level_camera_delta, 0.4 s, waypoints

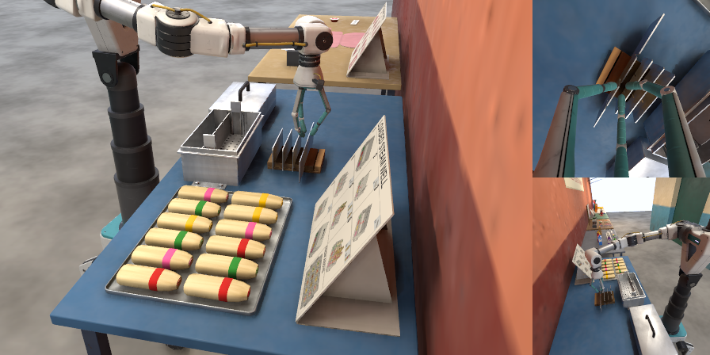R 112 585 1320, -1 100 0, -98 -1 21, 20, tips 0 -16 199, 14 8 199, -14 8 199. Base. Camera 689, -1 49 87, 100 1 0

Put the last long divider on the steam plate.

R500537498500501499501t500501500i500500500m500501500 B500500500
